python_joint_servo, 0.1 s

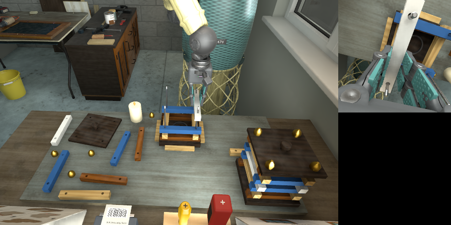R joints 146 17 27 121 -45 -42 47, 615 -112 1015, 0 1 -100, 6 -100 -1, 21. Torso joints 642. Base. Camera 1260 -151 1514, -74 -8 -67, -11 99 0
arm.servo_j([2.544, 0.303, 0.464, 2.110, -0.777, -0.730, 0.822])
arm.gripper.move(0.021)
torso.move(0.642)
base.move(0.000, 0.000, 0.000)

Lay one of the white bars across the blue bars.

arm.servo_j([2.498, 0.274, 0.439, 2.118, -0.816, -0.660, 0.852])
arm.gripper.move(0.000)
torso.move(0.641)
